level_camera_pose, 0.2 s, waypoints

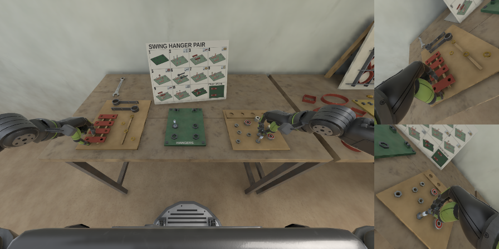R 324 426 323, -1 100 7, -26 -7 96, 0, tips 16 40 124, 23 51 125, 6 57 125, -10 40 62, -21 40 55. L -400 427 291, -1 100 3, 0 3 -100, 21, tips 15 -21 124, 15 -72 126, 6 -43 75, -10 -40 66, -22 -39 60. Base. Head 0 50. Camera 465, 0 76 64, 100 0 0
R581606331499600507474493596000t500500500i500500500m500500500r500500500l500500500 L400607323499600503500503400021t500500500i500500500m500500500r500500500l500500500 B500500500 E500500

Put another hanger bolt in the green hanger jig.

Rt500507498i499498499m500496498r500500498l500500498 Lr500500501l501500500
